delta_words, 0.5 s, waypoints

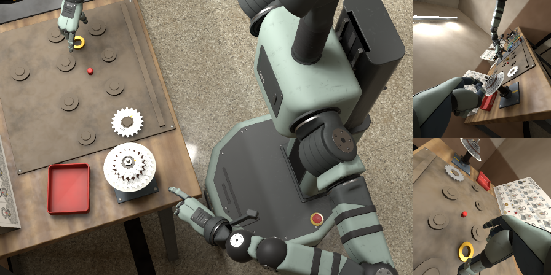R -330 1531 909, 1 100 0, -34 0 -94, 58, tips 13 -9 104, 13 86 104, 5 37 63, -8 34 55. L -31 1455 400, -38 88 29, 70 47 -54, 0, tips 27 -65 79, 24 -93 102, 4 -34 54, -8 -32 49. Base. Camera 2453, 1 93 37, 100 -1 0

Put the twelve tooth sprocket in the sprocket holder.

R right 65 up 64 near 158 tipnear 4 cw 10 tipright 7 close 19t500514492i500488492m500499500r500500500 L near 1 tipaway 0t501499500i500500500m500500500r500500501 B500500500
